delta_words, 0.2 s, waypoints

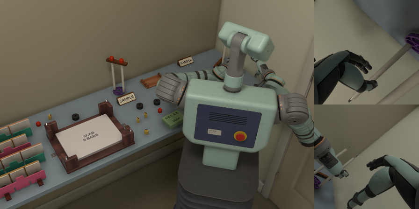R 512 1061 1515, -12 62 78, -19 -78 59, 81, tips 13 -10 103, 18 89 104, 3 90 105. L 434 1105 1657, 8 -2 100, -100 2 9, 27, tips 12 -19 104, 20 -59 106, 5 -58 105. Base. Camera 1221, 0 66 75, 100 0 0

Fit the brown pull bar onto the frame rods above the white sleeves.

R right 0 L left 4 up 9 near 24 tipaway 0 open 1t500500500i500500500m500500500 B500500500
